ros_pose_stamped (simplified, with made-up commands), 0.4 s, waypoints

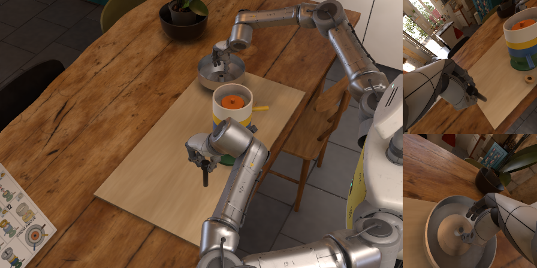R 658 -655 97, -1 0 -100, 71 -71 -1, 42, tips 14 22 134, 25 80 136, 7 80 135, -11 43 71. L 549 31 304, 0 0 -100, -87 50 0, 20, tips 15 -30 134, 26 -66 135, 7 -66 135, -11 -47 60. Base. Camera 314 924 1396, 18 -67 -72, -97 -25 -1
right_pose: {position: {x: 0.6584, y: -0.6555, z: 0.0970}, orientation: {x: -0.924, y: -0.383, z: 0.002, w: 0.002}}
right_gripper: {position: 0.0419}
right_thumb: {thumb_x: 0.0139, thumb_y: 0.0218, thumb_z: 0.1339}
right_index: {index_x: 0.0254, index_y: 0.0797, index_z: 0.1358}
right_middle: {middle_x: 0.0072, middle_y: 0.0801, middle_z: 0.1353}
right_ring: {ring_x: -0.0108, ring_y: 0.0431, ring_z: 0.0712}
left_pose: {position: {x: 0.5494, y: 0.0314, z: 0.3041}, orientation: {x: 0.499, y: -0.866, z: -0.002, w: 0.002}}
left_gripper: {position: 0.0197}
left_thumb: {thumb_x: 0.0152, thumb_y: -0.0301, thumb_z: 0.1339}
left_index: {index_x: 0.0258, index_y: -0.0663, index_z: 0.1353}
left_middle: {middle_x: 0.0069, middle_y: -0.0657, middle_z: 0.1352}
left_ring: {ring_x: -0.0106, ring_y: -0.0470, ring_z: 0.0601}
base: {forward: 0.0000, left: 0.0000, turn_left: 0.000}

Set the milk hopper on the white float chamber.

right_pose: {position: {x: 0.6592, y: -0.6558, z: 0.0441}, orientation: {x: -0.924, y: -0.383, z: 0.002, w: 0.001}}
right_gripper: {position: 0.0414}
right_thumb: {thumb_x: 0.0135, thumb_y: 0.0219, thumb_z: 0.1345}
right_index: {index_x: 0.0254, index_y: 0.0777, index_z: 0.1358}
right_middle: {middle_x: 0.0074, middle_y: 0.0793, middle_z: 0.1354}
right_ring: {ring_x: -0.0108, ring_y: 0.0429, ring_z: 0.0706}
left_pose: {position: {x: 0.5494, y: 0.0313, z: 0.3041}, orientation: {x: 0.499, y: -0.866, z: -0.002, w: 0.002}}
left_gripper: {position: 0.0046}
left_thumb: {thumb_x: 0.0112, thumb_y: -0.0512, thumb_z: 0.1268}
left_index: {index_x: 0.0236, index_y: -0.0551, index_z: 0.1313}
left_middle: {middle_x: 0.0061, middle_y: -0.0561, middle_z: 0.1314}
left_ring: {ring_x: -0.0106, ring_y: -0.0464, ring_z: 0.0602}
